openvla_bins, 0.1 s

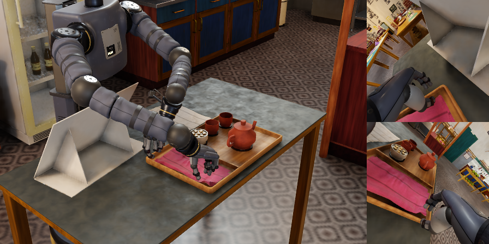R 65 171 1505, 6 88 47, 75 -35 56, 26, tips 15 26 124, 24 67 125, 7 68 125, -10 40 66, -21 39 59. L -102 106 1630, 2 87 49, 65 -39 66, 26, tips 14 -27 125, 24 -68 126, 6 -67 126, -10 -40 66, -22 -39 59. Base. Camera 1710, 0 -89 -46

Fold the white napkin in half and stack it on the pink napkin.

128 123 126 128 128 128 69 128 128 128 128 128 128 128 128 128 128 128 128 128 128 128 128 123 126 128 128 128 69 128 128 128 128 128 128 128 128 128 128 128 128 128 128 128 128 128 128
